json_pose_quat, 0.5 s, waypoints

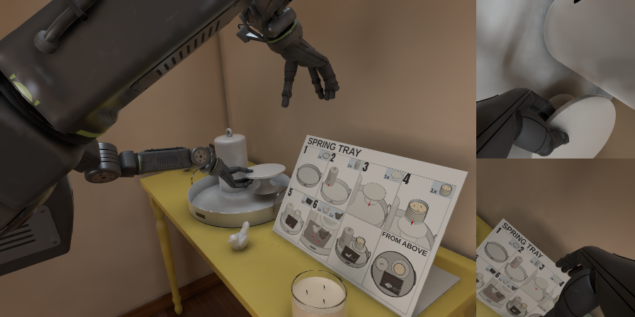R 568 -29 415, 0 0 -100, 100 0 0, 81, tips 13 -10 103, 18 89 104, 3 90 105, -11 90 102, -24 88 86. L 670 378 103, 94 -34 1, -3 -8 100, 6, tips 14 -31 104, 19 -50 105, 5 -49 105, -11 -45 102, -24 -47 92. Base. Camera 139 -509 517, 46 83 -32, 86 -51 -10
{"right": {"position": [0.568, -0.029, 0.415], "rotation": [0.000, 0.707, 0.707, -0.002], "gripper": 0.081, "thumb": [0.013, -0.010, 0.103], "index": [0.018, 0.089, 0.104], "middle": [0.003, 0.090, 0.105], "ring": [-0.011, 0.090, 0.102], "little": [-0.024, 0.088, 0.086]}, "left": {"position": [0.670, 0.378, 0.103], "rotation": [0.564, 0.593, 0.381, 0.431], "gripper": 0.006, "thumb": [0.014, -0.031, 0.104], "index": [0.019, -0.050, 0.105], "middle": [0.005, -0.049, 0.105], "ring": [-0.011, -0.045, 0.102], "little": [-0.024, -0.047, 0.092]}, "base": [0.000, 0.000, 0.000]}

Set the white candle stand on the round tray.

{"right": {"position": [0.567, -0.029, 0.415], "rotation": [0.000, 0.707, 0.707, -0.001]}, "left": {"position": [0.668, 0.375, 0.086], "rotation": [0.540, 0.613, 0.356, 0.453], "gripper": 0.000, "thumb": [0.015, -0.064, 0.086], "index": [0.017, -0.032, 0.097], "middle": [0.004, -0.037, 0.098], "ring": [-0.010, -0.041, 0.100], "little": [-0.023, -0.048, 0.092]}}
